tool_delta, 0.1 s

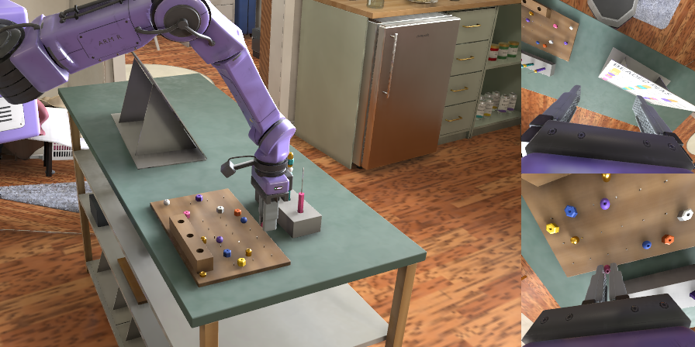R 40 671 1106, 0 100 0, -34 0 94, 11. L -220 319 1484, 0 100 1, -63 0 77, 94. Base. Camera 721, 2 45 89, 100 -4 0

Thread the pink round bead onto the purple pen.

R489539451500500496498 L500501500 B500500500
